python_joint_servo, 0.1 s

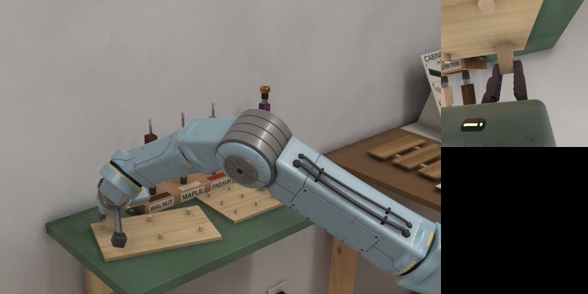R joints -36 55 -26 71 -10 25 32, 774 228 929, 65 -10 -75, 15 99 0, 20. Torso joints 493. Base. Camera -317 831 1598, 70 -60 -39, -64 -77 1
arm.servo_j([-0.629, 0.965, -0.458, 1.233, -0.175, 0.437, 0.565])
arm.gripper.move(0.020)
torso.move(0.493)
base.move(0.000, 0.000, 0.000)

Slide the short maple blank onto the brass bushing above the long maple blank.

arm.servo_j([-0.629, 0.956, -0.457, 1.230, -0.179, 0.450, 0.558])
arm.gripper.move(0.011)
